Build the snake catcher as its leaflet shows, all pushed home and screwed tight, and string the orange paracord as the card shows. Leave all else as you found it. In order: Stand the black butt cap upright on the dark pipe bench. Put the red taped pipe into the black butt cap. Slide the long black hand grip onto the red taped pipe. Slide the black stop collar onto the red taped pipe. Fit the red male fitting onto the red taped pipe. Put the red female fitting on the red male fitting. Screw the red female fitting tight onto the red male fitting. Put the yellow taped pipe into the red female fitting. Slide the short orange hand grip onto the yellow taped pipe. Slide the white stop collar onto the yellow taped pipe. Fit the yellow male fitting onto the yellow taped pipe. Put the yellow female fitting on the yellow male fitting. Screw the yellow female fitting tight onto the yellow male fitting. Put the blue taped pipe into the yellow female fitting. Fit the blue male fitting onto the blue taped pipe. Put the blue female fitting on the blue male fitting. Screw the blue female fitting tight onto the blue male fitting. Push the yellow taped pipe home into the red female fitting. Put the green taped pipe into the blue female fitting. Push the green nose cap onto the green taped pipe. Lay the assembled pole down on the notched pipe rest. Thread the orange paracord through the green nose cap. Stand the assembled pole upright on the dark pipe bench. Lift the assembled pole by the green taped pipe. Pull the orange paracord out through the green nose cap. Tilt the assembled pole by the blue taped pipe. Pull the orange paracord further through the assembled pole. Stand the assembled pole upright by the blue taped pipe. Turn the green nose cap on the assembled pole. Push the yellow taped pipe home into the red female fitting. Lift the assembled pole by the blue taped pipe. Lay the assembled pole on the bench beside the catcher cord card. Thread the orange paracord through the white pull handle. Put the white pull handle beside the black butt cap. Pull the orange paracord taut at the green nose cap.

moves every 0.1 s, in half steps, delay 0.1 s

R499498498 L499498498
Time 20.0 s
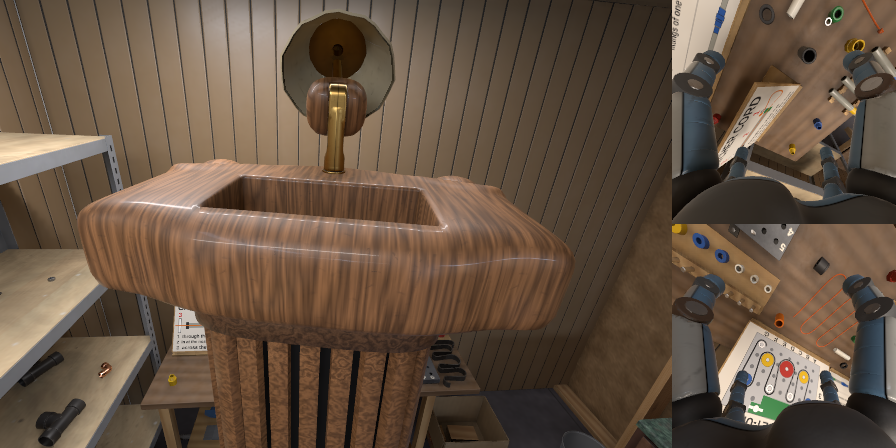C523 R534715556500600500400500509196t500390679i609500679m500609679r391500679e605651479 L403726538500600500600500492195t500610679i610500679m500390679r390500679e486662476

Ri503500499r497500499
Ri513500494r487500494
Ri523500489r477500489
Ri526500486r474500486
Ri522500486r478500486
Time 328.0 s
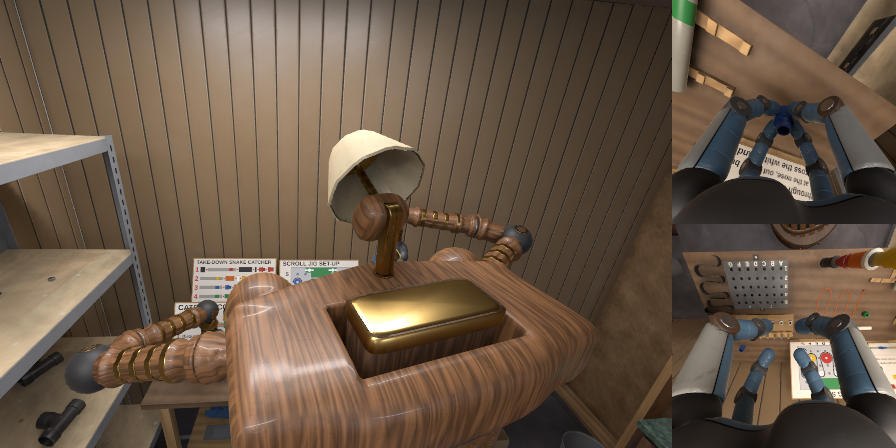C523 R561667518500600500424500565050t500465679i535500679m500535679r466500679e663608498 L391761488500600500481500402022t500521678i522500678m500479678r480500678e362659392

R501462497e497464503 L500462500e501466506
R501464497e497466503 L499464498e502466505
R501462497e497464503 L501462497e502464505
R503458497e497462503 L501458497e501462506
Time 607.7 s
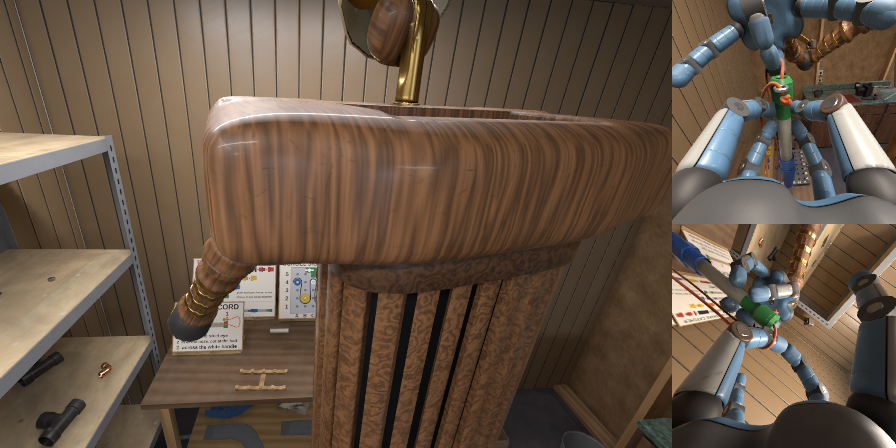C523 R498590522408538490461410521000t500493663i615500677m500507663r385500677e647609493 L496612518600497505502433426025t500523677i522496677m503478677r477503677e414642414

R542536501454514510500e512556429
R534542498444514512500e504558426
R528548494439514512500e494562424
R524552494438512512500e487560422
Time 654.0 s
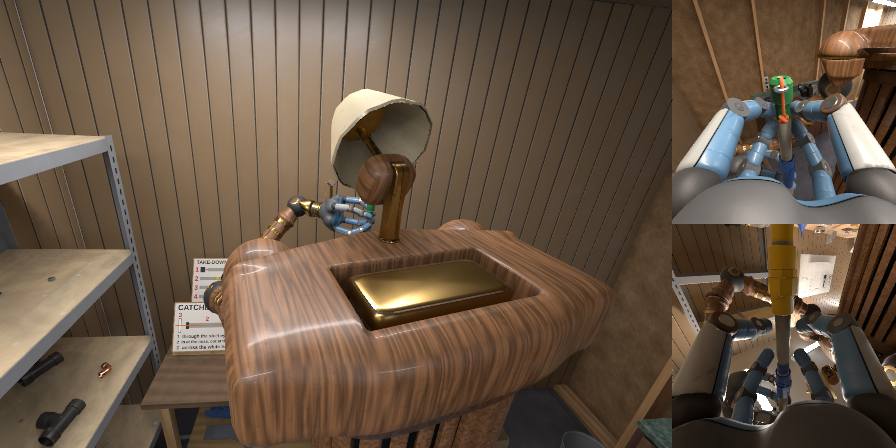C523 R536652501427499432548429449053t500463679i536500679m500536679r464500679e623707467 L534599501591497458467432434025t500523677i522496677m503478677r477503676e414662466

Rt500504500m500495500r506500500
Rt500504500i495500500m500494500r506500500
R498498496t500504500i495500500m500495500r506500500
Rt500504500i495500500m500494500r506500500
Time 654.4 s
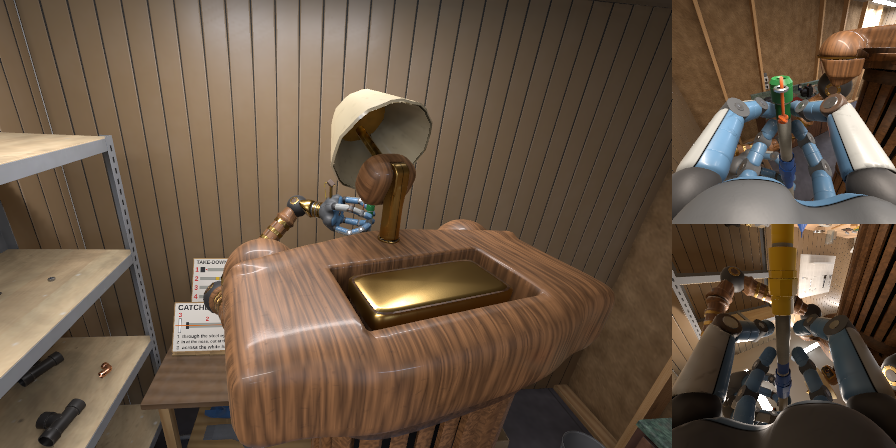C523 R536653501427499432548429449041t500469679i530500679m500529679r471500679e623707467 L534599501591497458467432434025t500523677i522496677m503478677r477503676e414662466

Rt500504500i495500500m500494499r506500499
Rt500504500i498500500m500499499r501500499
Rt500504500i500500499
Rt500501499i496500498m499495498r506501497
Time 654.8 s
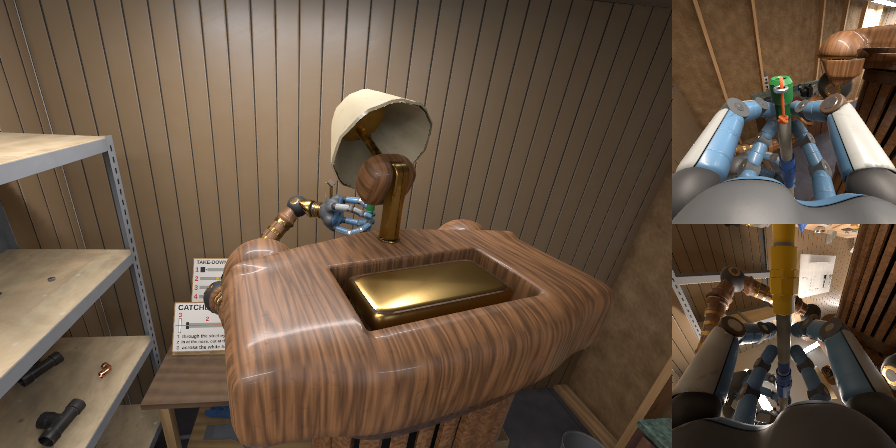C523 R536652501427499432548429449034t500473679i527500679m501526679r474499680e623707467 L534599501591497458467432434025t500523677i522495677m502478677r477503677e414662466

Rt500504498i490500496m499489496r512501496
Rt500507496i485499494m499484493r516501493
Rt500508496m499485493
Ri489498495
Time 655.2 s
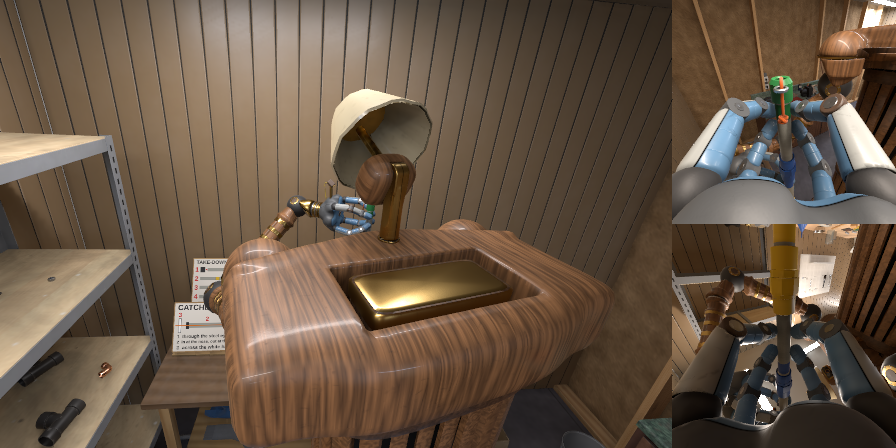C523 R536652501427499432548429449030t500474678i524501678m501524679r476498679e623707467 L534599501591497458467432434025t500523677i522495677m502478677r477503677e414662466

Ri490498495r513503494
Rr513504494
Ri490497495m497488494
Rt500504498i494498497m498493497r507502497
Rt500501500i499500500m500499500r501500500
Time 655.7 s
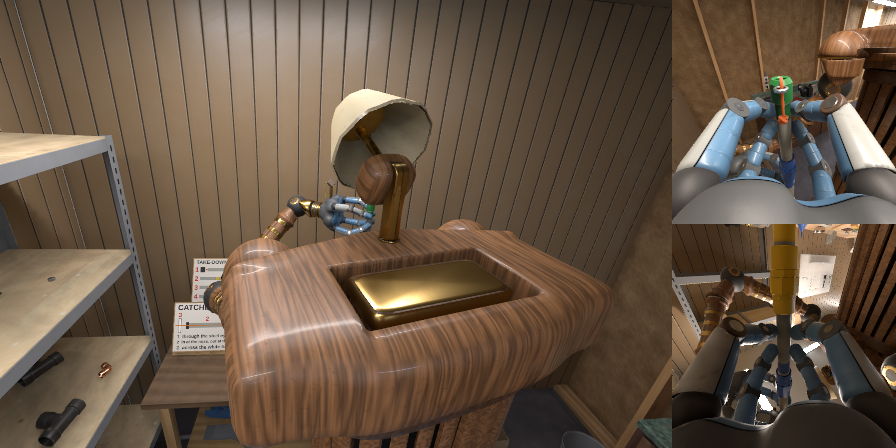C523 R536652501427499432548429449029t500475678i523501678m502523678r477498679e623707467 L534599501591497458467432434025t500523677i522495677m502478677r477503677e414662466

R498498496t500499500i501500500m500501500r499500500
Rt500498500i501500500m500501500r499500500
Ri501500499m500501499r499500499
hold
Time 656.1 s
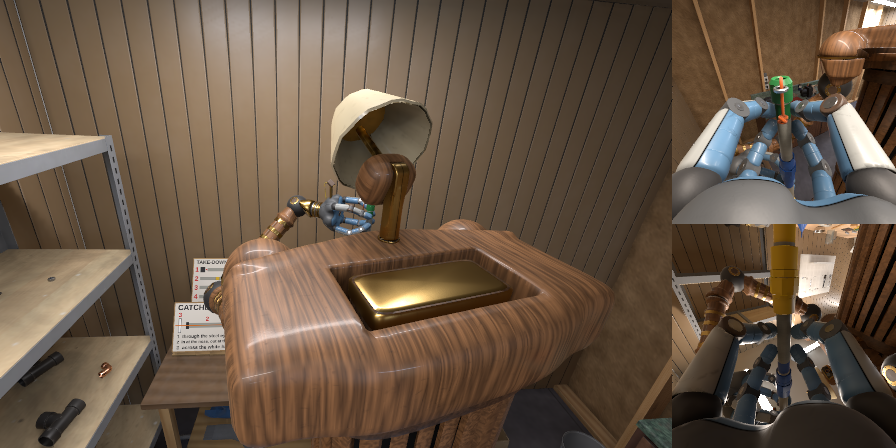C523 R536652501427499432548429449033t500473678i525502678m502525679r474498679e623707467 L534599501591497458467432434025t500523677i522495677m502478677r477503676e414662466

hold
Ri501499500
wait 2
R498498495t500499499
R495498494
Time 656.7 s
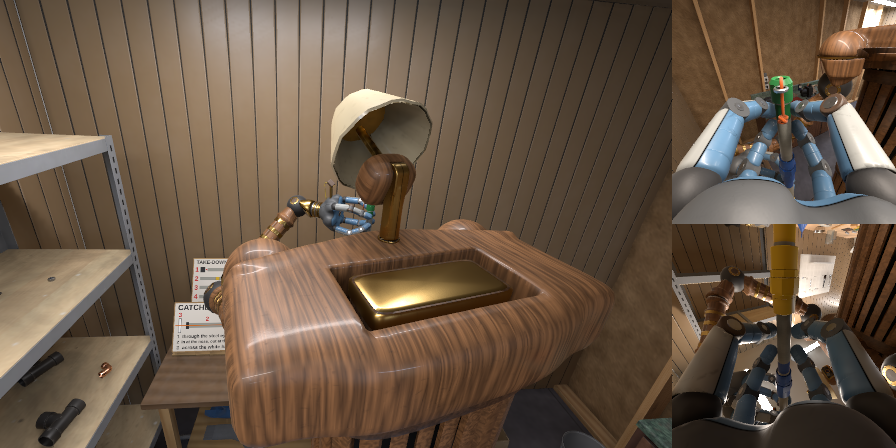C523 R536652501427499432548429449034t500473678i526501678m502526678r474498679e623707467 L534599501591497458467432434025t500523677i522495677m502478677r477503676e414662466

R495500494
Rt500501500
Rt500502501
Li488506494r510496496
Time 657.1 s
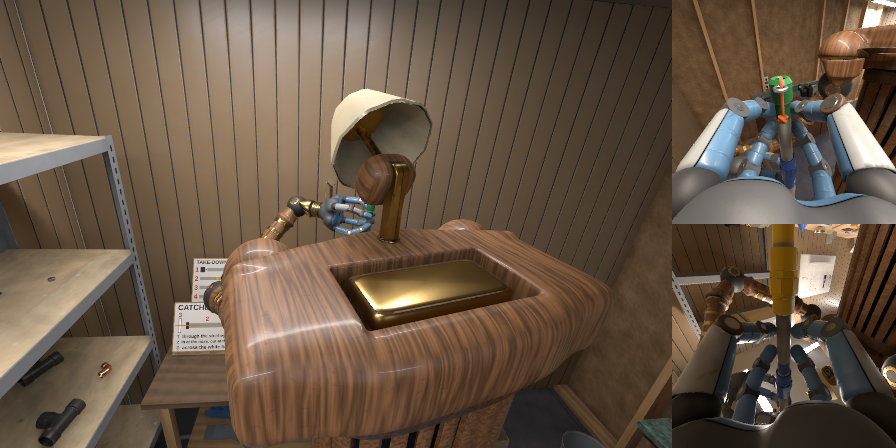C523 R535653501427499432548429449034t500472677i526501678m502526678r474498679e622707467 L534599501591497458467432434025t500523677i522495677m502479677r477503676e414662466

hold
Rt500498501i501499501m498500501r501502500
R498498496501500502500i497499501m498496501r504502500
hold
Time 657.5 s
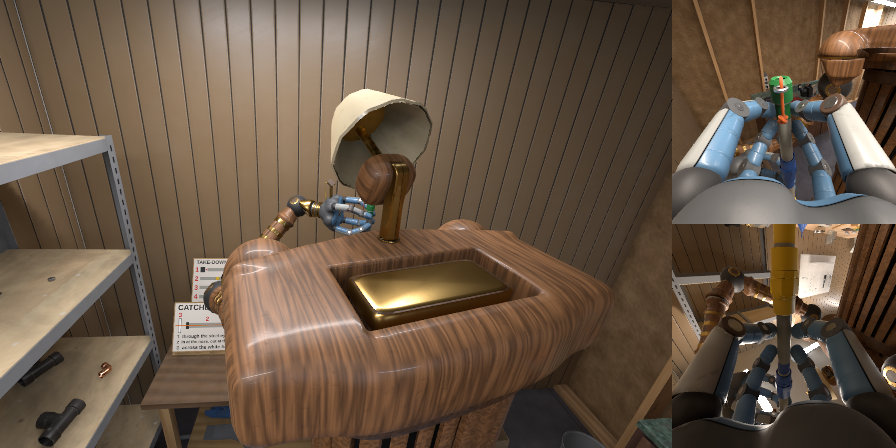C523 R535653501427499432548429449034t500473678i527501678m502526678r474498679e622707467 L534599501591497458467432434025t500523677i522496677m502479677r477503677e414662466

Ri496499500m499500500r500502500
Rt500503499i497500498m499495497r505502498
Rt500507497i492500495m499491494r510502495
Rt500510496i488500493m499486493r514502493
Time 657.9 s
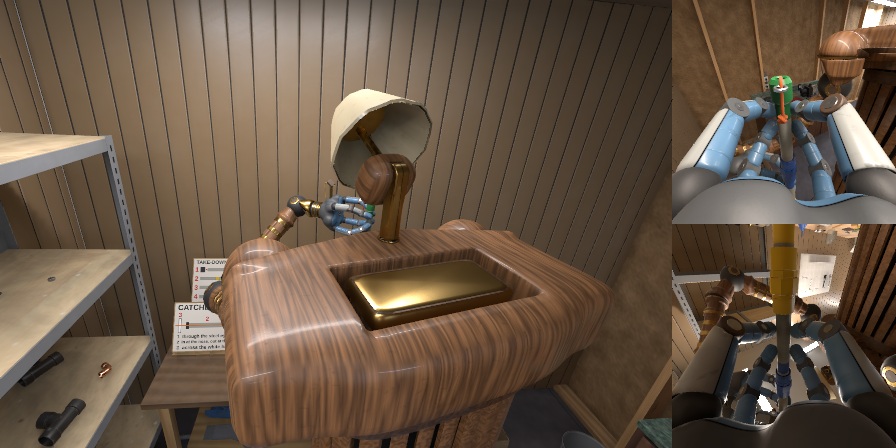C523 R535652501427499432549429449034t500472679i525500679m501525679r474498679e622707467 L534599501591497458467432434025t500523677i522496677m502479677r477503677e414662466

Rt500508496i489499494
Rt500506497
R498498495
hold
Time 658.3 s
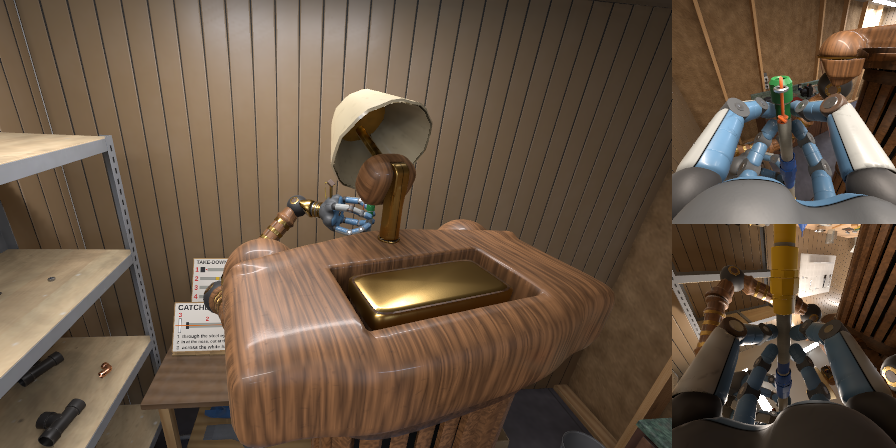C523 R535652501427499432549429449027t500475677i523501677m502522678r477498678e622707467 L534599501591497458467432434025t500523677i522496677m502479677r477503677e414662466

Ri491498496m497489495r511503494
Rr511504494
hold
hold
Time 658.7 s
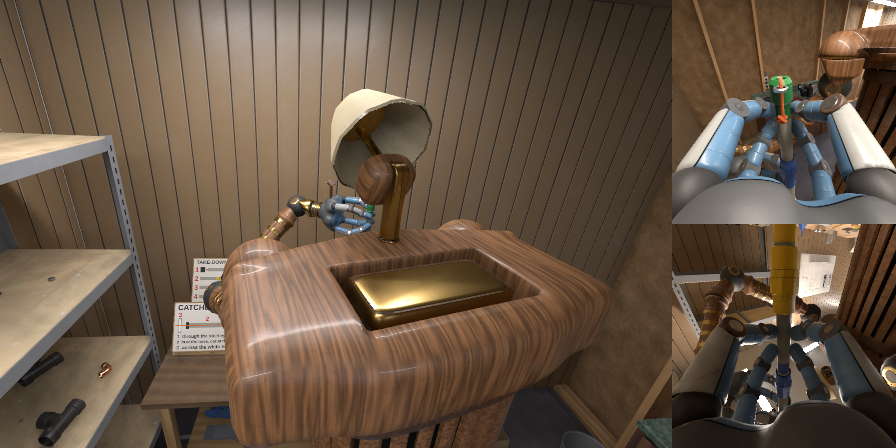C523 R535652501427499432549429449027t500475677i523501677m502522678r477498678e622707466 L534599501591497458467432434025t500523677i522495677m502479677r477503677e414662466

hold
R498498496
Ri491497496m496489495 Lt500494497m499510495r511495494
hold
hold
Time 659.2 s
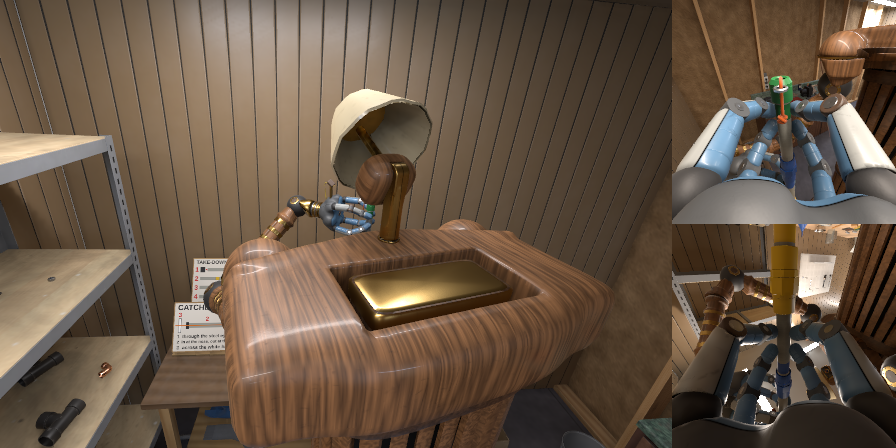C523 R535652501427499432549429449027t500475677i523501677m502522678r477498678e622707467 L534599501591497458467432434025t500523677i522495677m502479677r477503677e414662466

hold
Ri491496496m495489494r511505495
L498498495502500499500
hold
Rt500503499i495498498m498494497r506503497
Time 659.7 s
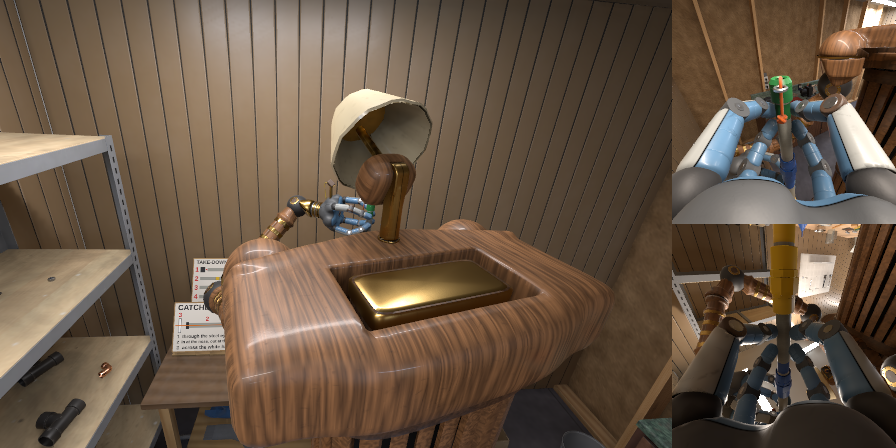C523 R535652501427499432549429449027t500475677i523501677m502521678r477498678e622707467 L534599501591497458467432434025t500523677i522495677m502479677r477503677e414662466

Rt500501500i499500500m500499500r501500500
Rt500499500i501500500m500501500r499500500
Rt500499500i502500500m500502500r499500500
Rt500498499i502500499m500502499r498501499
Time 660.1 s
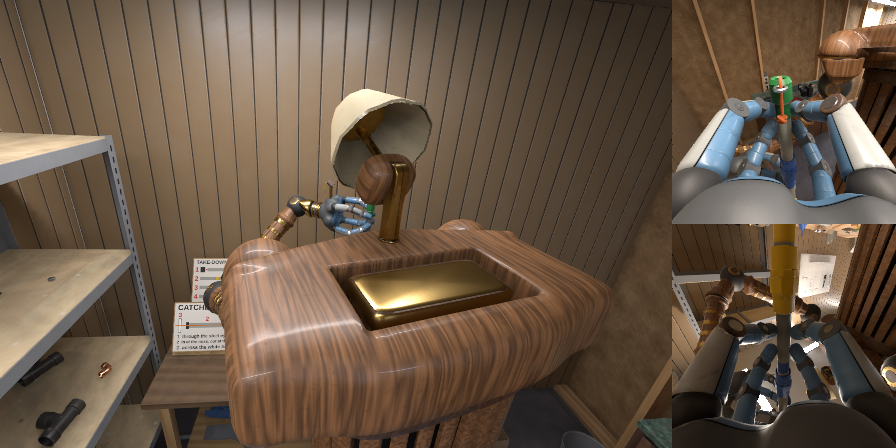C523 R535652501427499432549429449030t500474678i524501678m502523678r475497679e622707467 L534599501591497458467432434025t500523677i522495677m502479677r477503677e414662466

Rt500498499i503500499m500503499r498501499
Rt500492500i509499500m499511500r491502500
Rt500492501i509499501m498510501r490502501
Rt500494501r492502501
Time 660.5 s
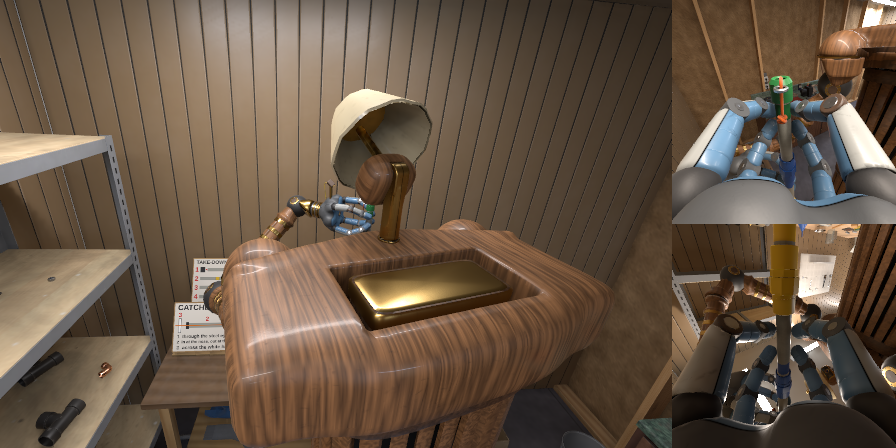C523 R535652501427499432549429449041t500468678i529501677m502529678r471498678e622707467 L534600501591497458467432434025t500523677i522496677m503478677r477503677e414662466

Rt500499501r497501501
Ri501500501
hold
hold
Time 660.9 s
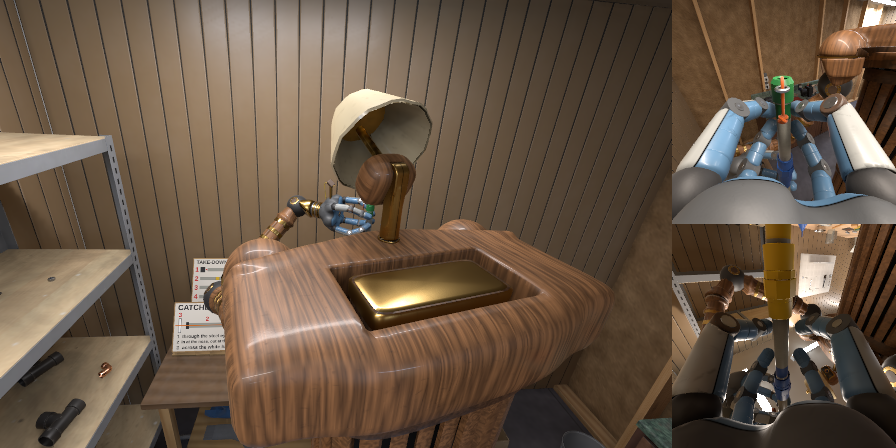C523 R535652501427499432549429449049t500465679i534500679m501534678r465499679e622707467 L534600501591497458467433434025t500523677i522496677m504478677r477502676e414662466

hold
hold
hold
Lm497511495r510497495
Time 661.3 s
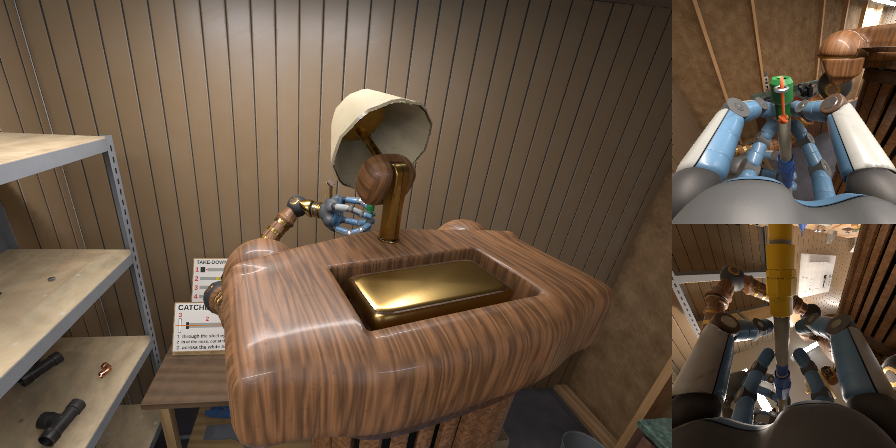C523 R535652501427499432549429449049t500466679i534500679m501534678r465499679e622707467 L534600501591497458467433434025t500523677i522496677m503478677r477502676e414662466

hold
hold
hold
hold
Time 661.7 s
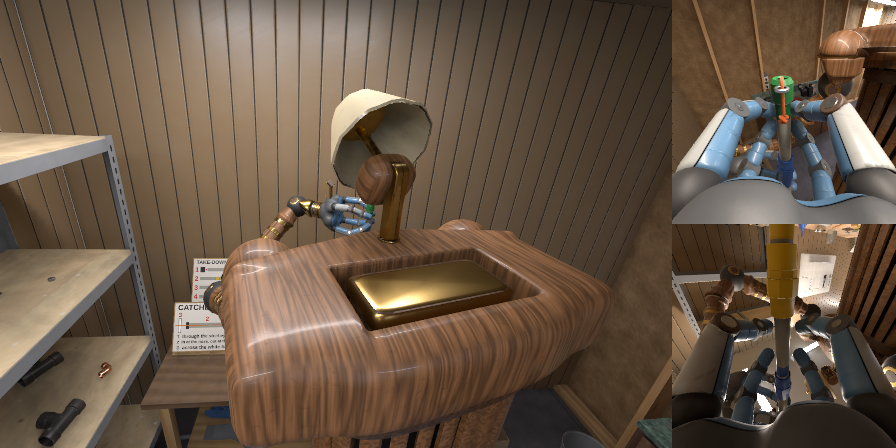C523 R535652501427499432549429449049t500466679i534500679m501534678r465499679e622707467 L534600501591497458467433434025t500523677i522496677m503478677r477502676e414662466

hold
hold
hold
hold
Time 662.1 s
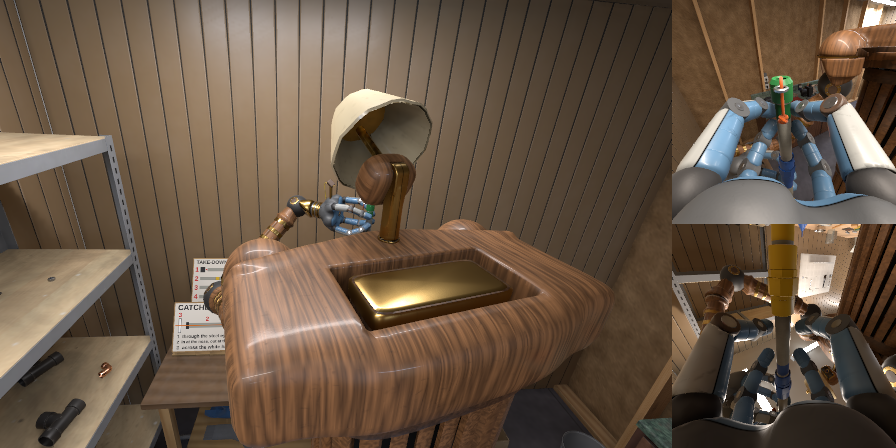C523 R535652501427499432549429449049t500466679i534500679m501534678r465499679e622707467 L534600501591497458467433434025t500523677i522496677m503478677r477503676e414662466

hold
hold
hold
hold
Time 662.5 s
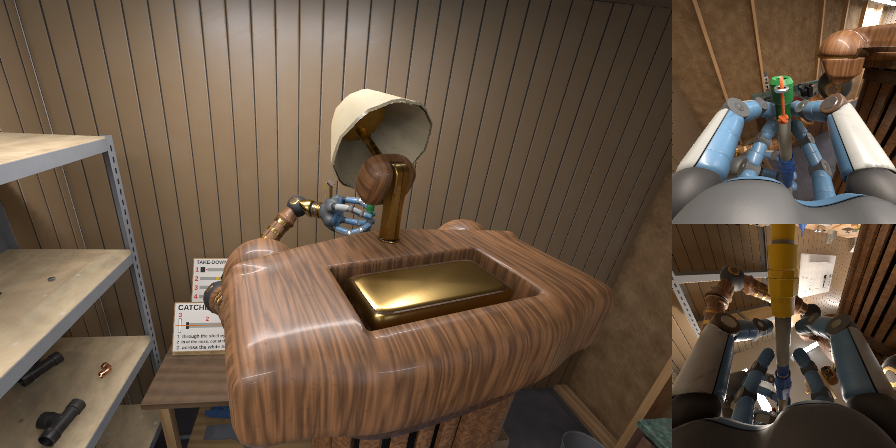C523 R535652501427499432549429449049t500466679i534500679m501534678r465499679e622707467 L534600501591497458467433434025t500523677i522496677m503478677r477503676e414662466

hold
hold
hold
hold
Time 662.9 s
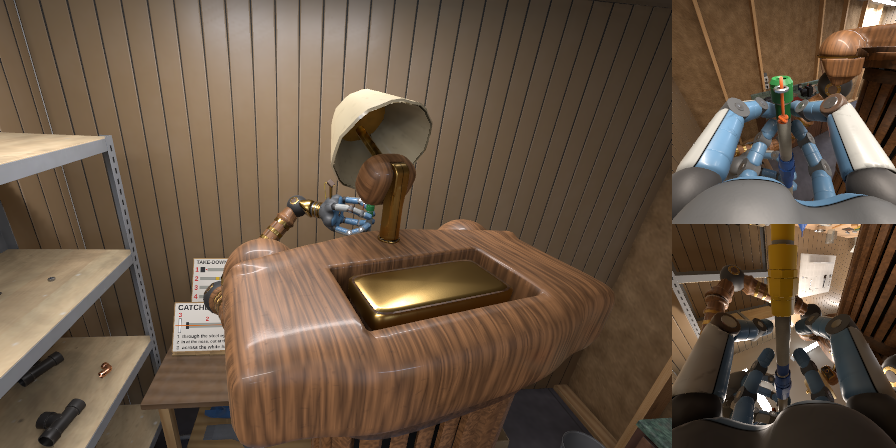C523 R535652501427499432549429449049t500466679i534500679m501534678r465499679e622707467 L534600501591497458467433434025t500523677i522496677m503478677r477503676e414662466

hold
hold
hold
hold
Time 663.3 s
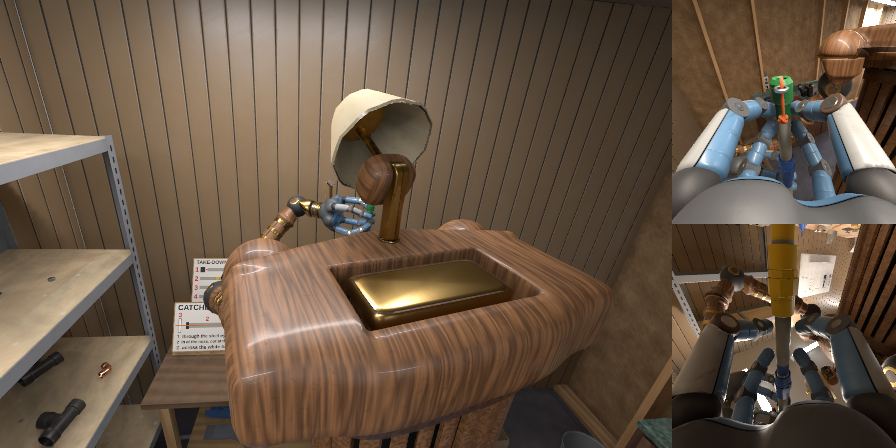C523 R535652501427499432549429449049t500466679i534500679m501534678r465499679e622707467 L534600501591497458467433434025t500523677i522496677m503478677r477503676e414662466

hold
hold
hold
hold
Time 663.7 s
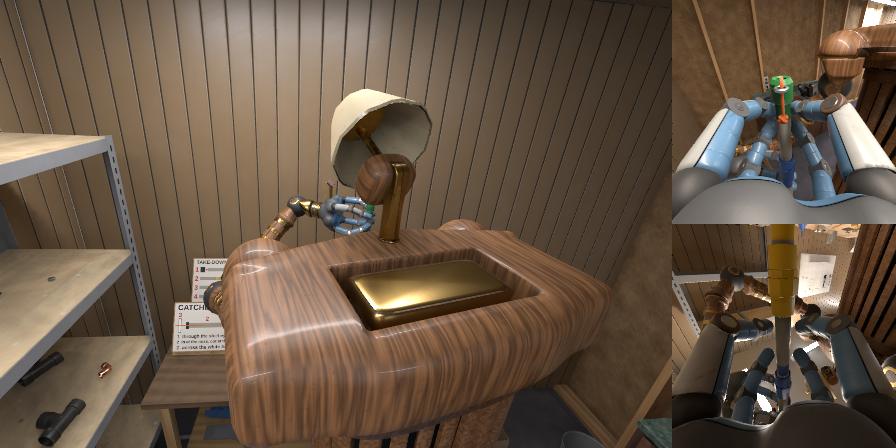C523 R535652501427499432549429449049t500466679i534500679m501534678r465499679e622707467 L534600501591497458467433434025t500523677i522496677m503478677r477503676e414662466

hold
R499498498t500502500i498500500m499499501r502501500
Rt500505500i495500500m499496501r505501500
R499498498t500505500r505500500
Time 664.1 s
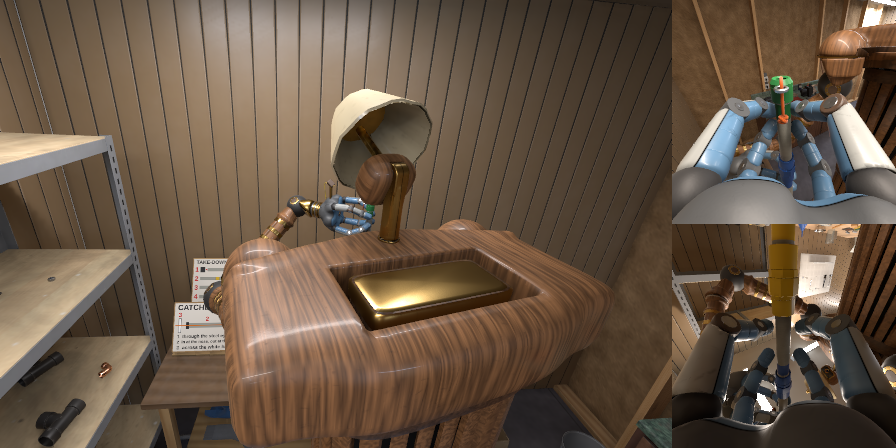C523 R535652501427499432549429449046t500467679i533500679m500533679r467500679e622707467 L534600501591497458467433434025t500523677i522496677m503478677r477503676e414662466

Rt500505500i495500500m500494500r506500500
Rt500505500i495500500m500494500r506500500
Rt500505500i495500500m500494500r506500500
Rt500505500i494499500m500494500r506500500
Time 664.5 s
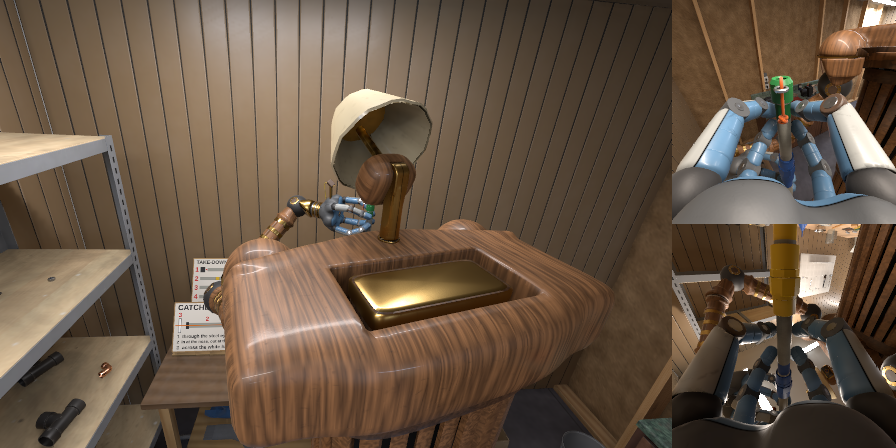C523 R535652501427499432549429449036t500473679i528501679m500528680r472500679e622707467 L534600501591497458467433434025t500523677i522496677m503478677r477503676e414662466

Rt500502499i497499498m500496498r504500498
Rt500505497i492499495m500491495r508500495
Rt500508495i487499493m500486492r513501492
Rt500509495i487499493m499486493r514501493
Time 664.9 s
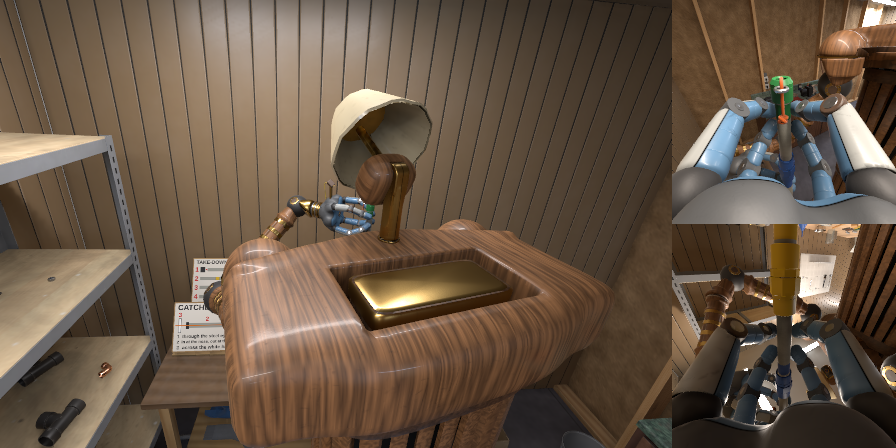C523 R535652501427499432549429449031t500475679i526501678m501525679r475499679e622707467 L534600501591497458467433434025t500523677i522496677m503478677r477503676e414662466

Ri488499494r512502494 Lt500494498i488505495m496511495r510498496
Rr511502495
Ri489497495m497488494
hold
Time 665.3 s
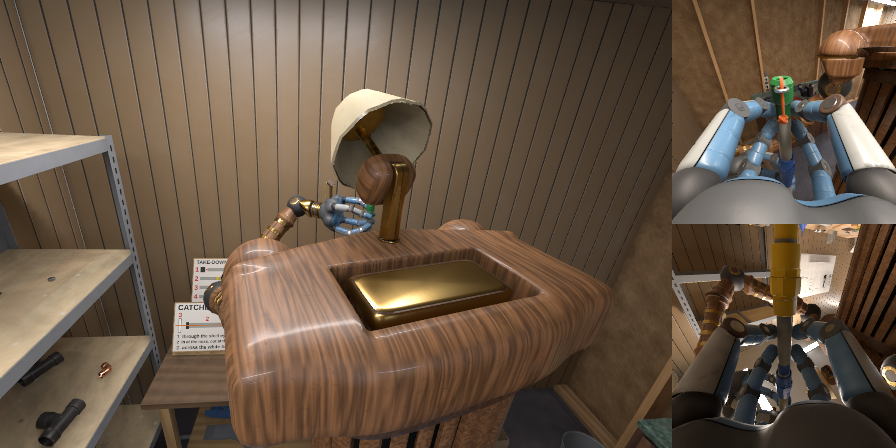C523 R535652501427499432549429449029t500476678i525502678m501524678r476499678e622707467 L534600501591497458467433434025t500523678i522496678m502478678r477503677e414662466

hold
hold
hold
hold
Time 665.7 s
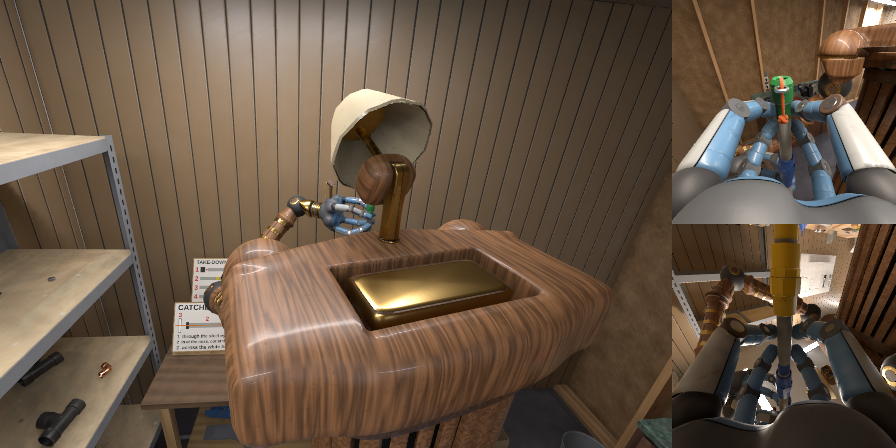C523 R535652501427499432549429449029t500476678i525501678m501524678r476499678e622707467 L534600501591497458467433434025t500523678i522496678m502478678r477503677e414662466

hold
Ri488496495m496488494r511503495
hold
hold
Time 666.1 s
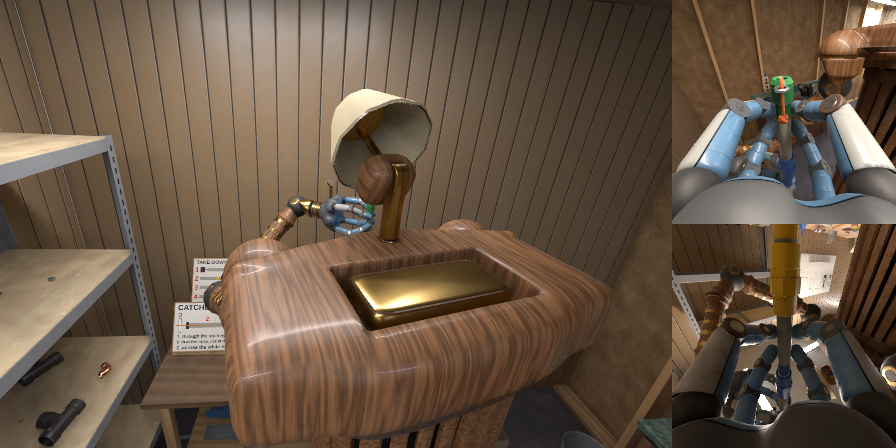C523 R535652501427499432549429449029t500476678i525501678m501524678r476499678e622707467 L534600501591497458467433434025t500523678i522496678m502478678r477503677e414662466

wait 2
Li489504494m497511494
Lt500497499i495502498m499505498r505499498
Ri488495494m495488494r511504495 Lt500501500i500501500m500500501r499500500
Li501500500m500499500
Lt500502500i501501500m500499500r498500500
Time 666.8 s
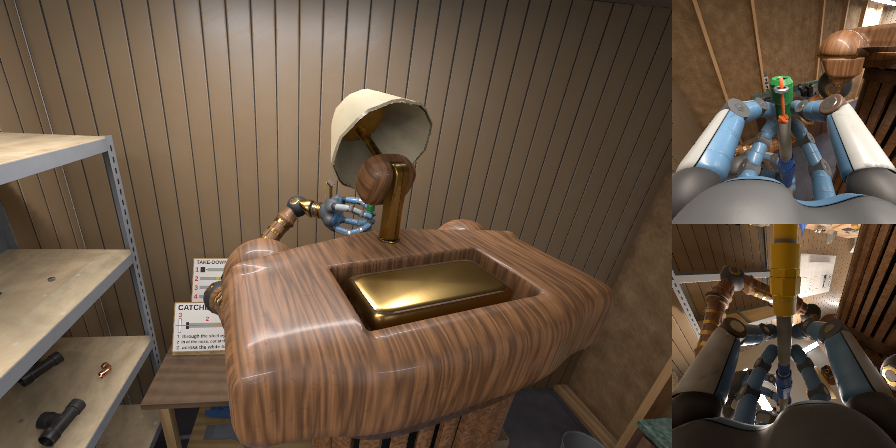C523 R535652501427499432549429449029t500476678i525501678m501524678r476499678e622707467 L534600501591497458467433434027t500524678i522495678m503477678r476503677e414662466

Lt500502500i502501500m500498499r498500500
Lt500504500i503501500m500497499r497500500
R498498496 Lt500510500i512503500m499490500r491499501
Li511504500m498491500r492498501
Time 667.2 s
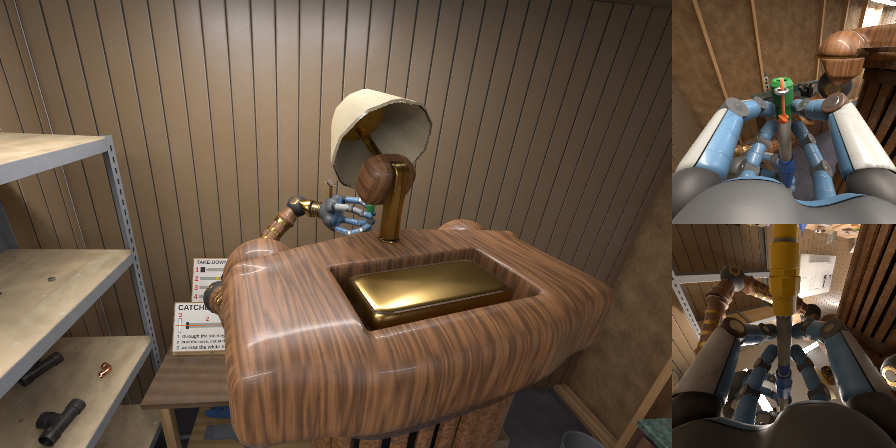C523 R535652501427499432549429449030t500475678i525500678m501524678r476499678e622707467 L534599501591497458467433434032t500526678i524495678m503475678r474503678e414662466

Lt500506501m498493501
Rr511506495 Li503502501
Lr499499500
Li500501500m499499500
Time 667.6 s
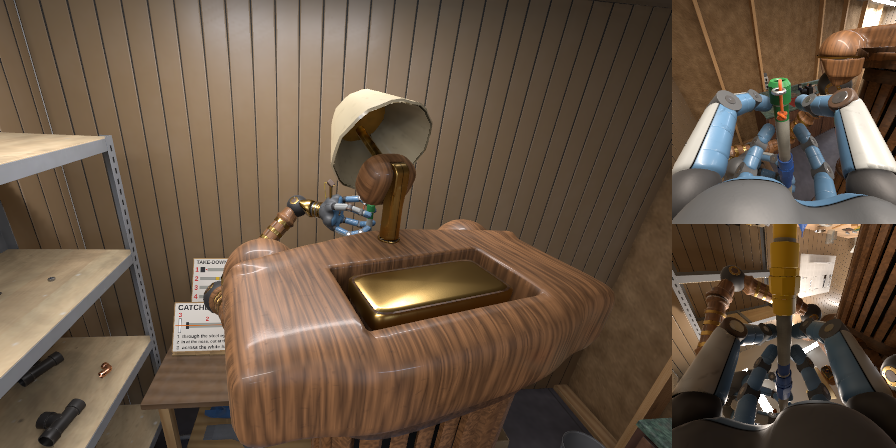C523 R535652501427499432549429449030t500475678i525500678m501524678r476499678e622707467 L534599501591497458467433434049t500535679i534499678m501466679r466501679e414662466

Li500501500r499499500
Rm494489495
hold
hold
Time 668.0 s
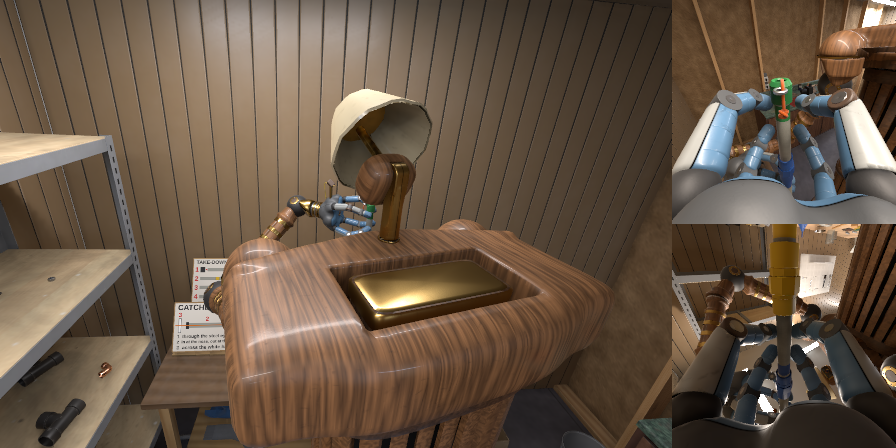C523 R535652501427499432549429449030t500475678i525500678m501524678r476499678e622707467 L534599501591497458467433434050t500535679i535500679m500465679r465500679e414662466

L497500497
L493500499
L487498501
L479496503
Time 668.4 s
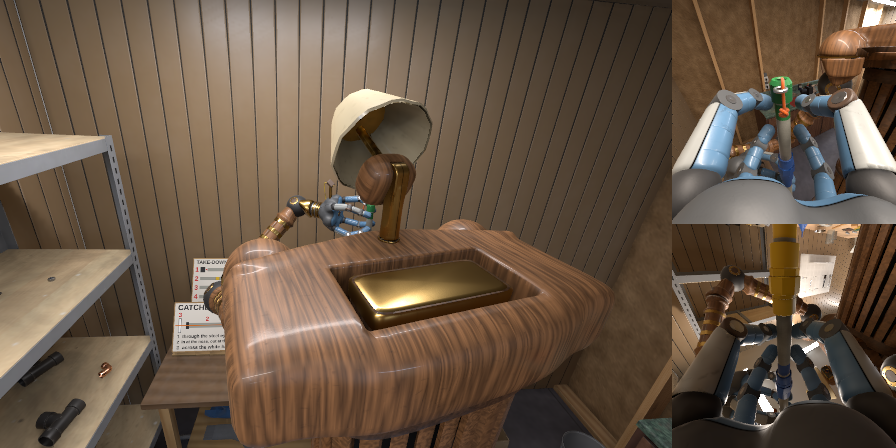C523 R535652501427499432549429449030t500475678i525500678m501524678r476499678e622707467 L533600501591497458467433434050t500535679i535500679m500465679r465500679e414662466

L479490503
L484484503
L487484501
Rt501508496i488494494m493489494 L491488500
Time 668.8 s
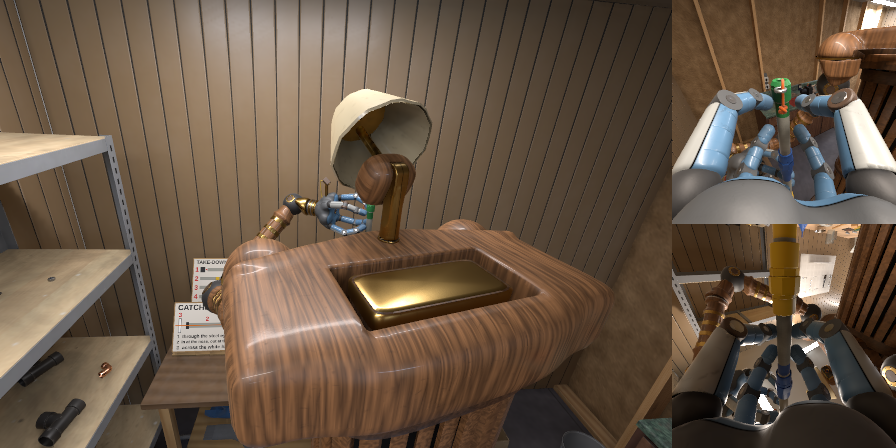C523 R535652501427499432549429449030t500475678i525500678m501524678r476499678e622707467 L529598503591497458467433434050t500535679i535500679m500465679r465500679e413661466

L497492497
hold
L498498495
hold
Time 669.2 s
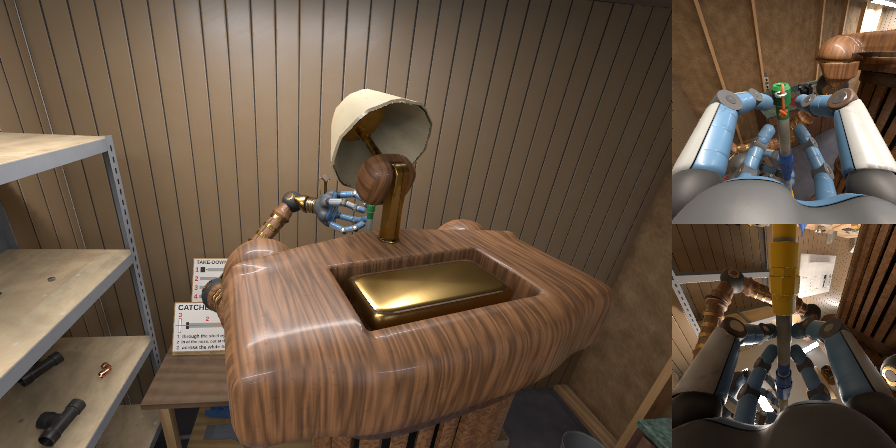C523 R535652501427499432549429449030t500475678i525500678m501524678r476499678e622707467 L529596503591497458467433434050t500535679i535500679m500465679r465500679e413659466

hold
L498498496
hold
hold
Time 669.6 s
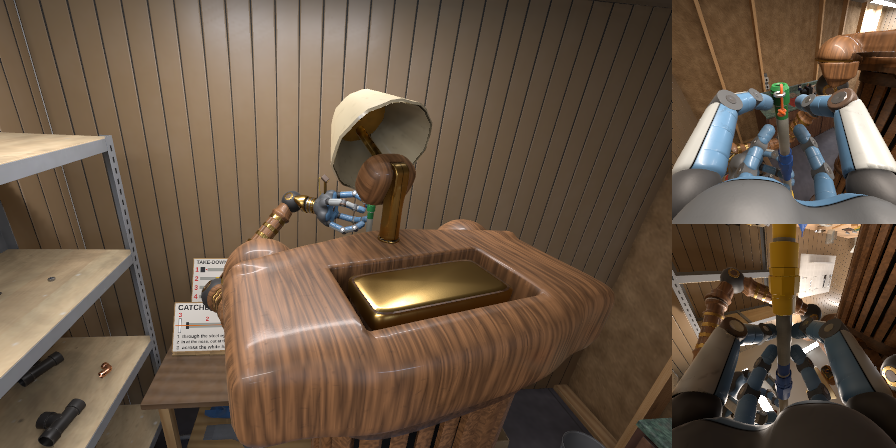C523 R535652501427499432549429449030t500475678i525500678m501524678r476499678e622707467 L528596503591497458467433434050t500535679i535500679m500465679r465500679e413659466

hold
hold
hold
L498496496t500496500i497500500m500503500r503500500
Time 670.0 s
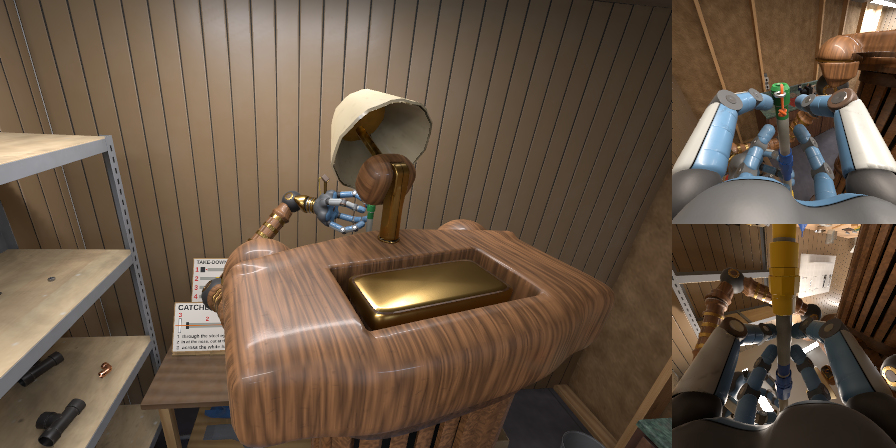C523 R535652501427499432549429449030t500475678i525500678m501524678r476499678e622707467 L529596503591497458467433434050t500535679i535500679m500465679r465500679e413659466

L499492498t500494500i495500500m500504500r504500500
L499490498t500494500i495500500m500504500r504500500
Rt501509496m493490495r511507495 L499490498t500494500i495500500m500504500r505500500
L498492496t500494500i495500500m500504500r505500500
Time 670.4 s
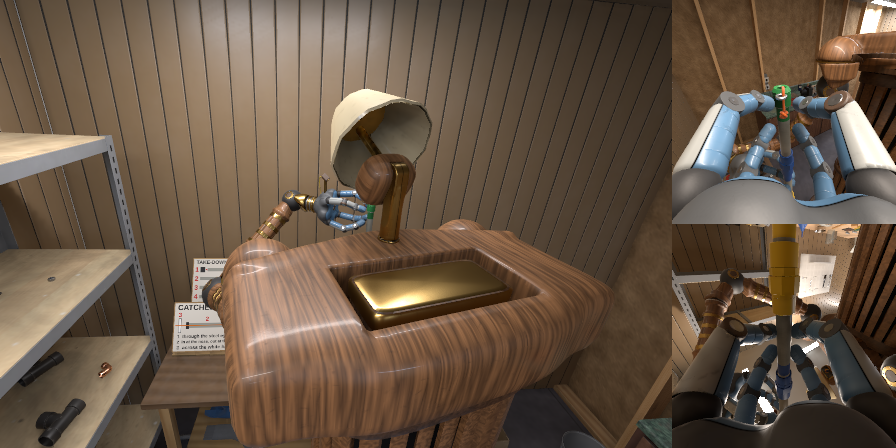C523 R535652501427499432549429449030t500475678i525500678m501524678r476499678e622707467 L529595504591497458467433434042t500530679i531500679m500469679r468500679e413658467

L500494496t500494500i495500500m500504500r505500500
Lt500494500i494500500m500505500r505500500
Lt500494500i494500500m500505500r505500500
Lt500494499i494500499m500505500r505500500
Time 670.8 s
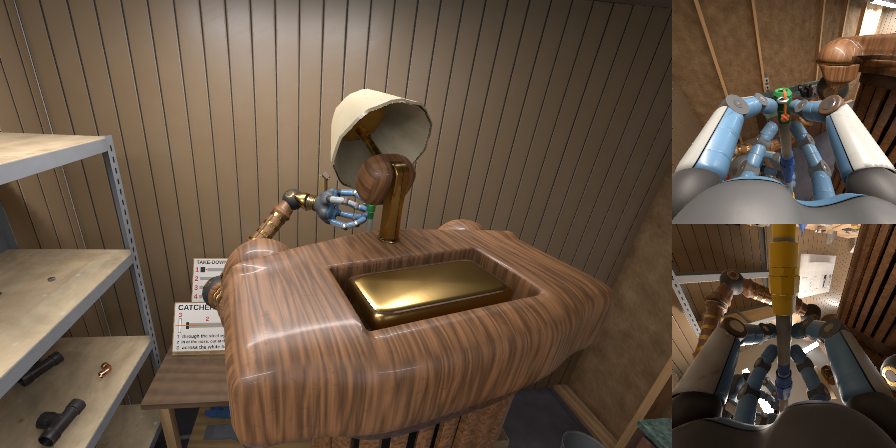C523 R535652501427499432549429449030t500475678i525500678m501524678r476499678e622707467 L529594504591497458467433434030t500523679i525500679m500473679r474500679e413658467

Lt500494499i494500499m500505500r505500500
Lt500494500i494500500m500505500r505500500
Lt500501500m500505500r505500500
Lt500502500i495500500m500505500r505500500
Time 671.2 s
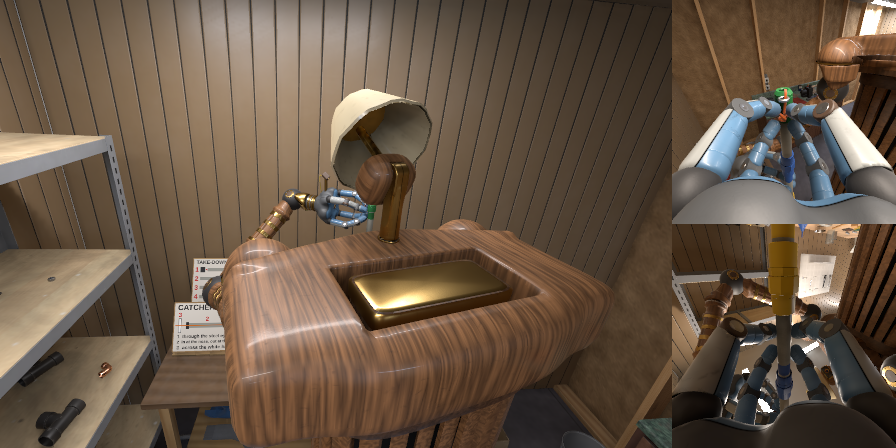C523 R535652501427499432549429449030t500475678i525500678m501524678r476499678e622707467 L529594504591497458467433434017t500516679i519500679m500479679r479500679e413658467

Li500500499m500505500r506500500
Lm500506500r506500500
Lm500506500r506500500
Lm500506499r506500499
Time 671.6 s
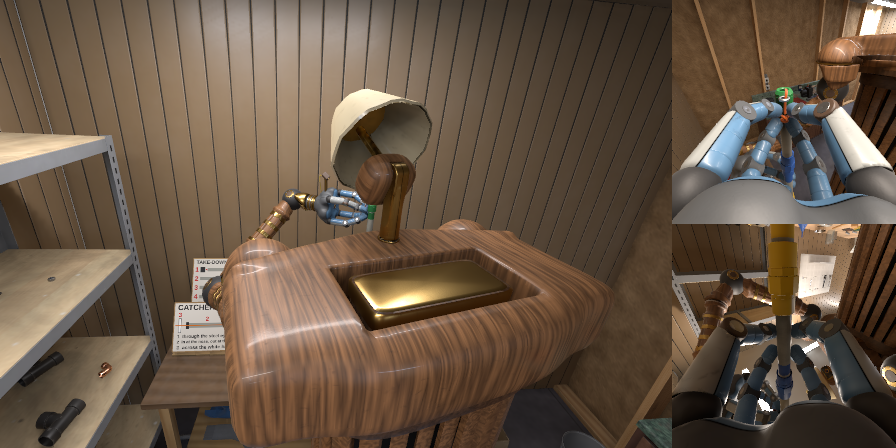C523 R535652501427499432549430449030t500475678i525500678m501524678r476499678e622707467 L529594504591497458467433434013t500518679i517499679m500485679r486500680e413658467

Lm500506499r506500499
Lm500506499r507500500
Lm499504499r504499499
Lt500496498i495501498m499506496r506499496
